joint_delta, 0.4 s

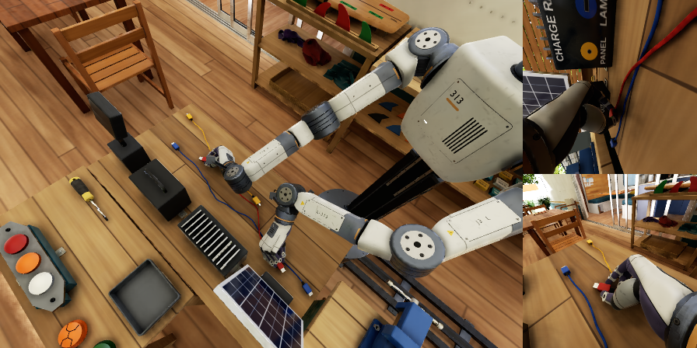R joints 56 0 -38 22 -26 -88 163, 716 -331 16, 55 -44 -71, -57 -82 7, 5, tips 16 32 124, 16 59 125, 7 44 66, -10 40 58, -22 40 53. L joints 70 2 -105 61 30 -97 63, 619 106 20, -11 71 -69, -99 -15 0, 3, tips 15 -35 124, 15 -62 126, 6 -44 66, -10 -40 58, -21 -39 53. Torso joints 765. Base. Camera 779 163 791, -26 -41 -87, -92 38 9

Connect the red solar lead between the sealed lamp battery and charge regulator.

R418596472766524466380495t501510497i501491497m500501496r500501498l500501499 L550502480573493552441497t503481493i504520493m500499497r500500499l500499499 B500500500
